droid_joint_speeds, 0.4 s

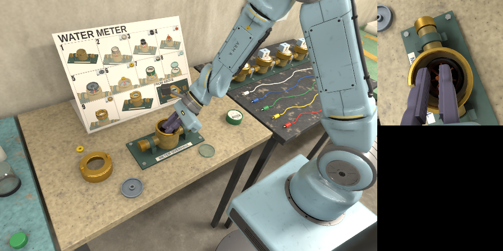R joints -12 32 8 130 89 40 13, 447 254 77, 13 70 -71, 98 -17 1, 13. Torso joints 531. Camera 27 544 579, 54 -48 -69, -58 -81 11

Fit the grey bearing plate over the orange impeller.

[-0.01, -0.15, 0.02, -0.06, -0.33, -0.03, 0.38, 0.72, 0.000]
